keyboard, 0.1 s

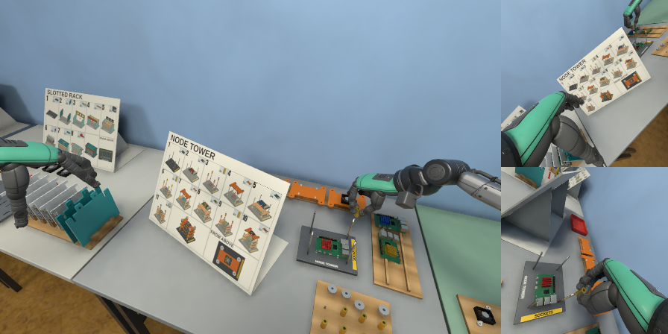R 283 463 437, -3 100 6, -63 -7 77, 3, tips 14 37 124, 24 54 126, 6 56 125, -10 42 58, -22 41 52. L -339 297 307, 0 100 0, -55 0 -84, 96, tips 15 12 123, 21 -106 124, 4 -106 125, -13 -107 122, -28 -104 102. Base. Head 5 34. Camera 611, 0 59 80, 100 0 0

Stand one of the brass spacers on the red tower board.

R> f3 x3
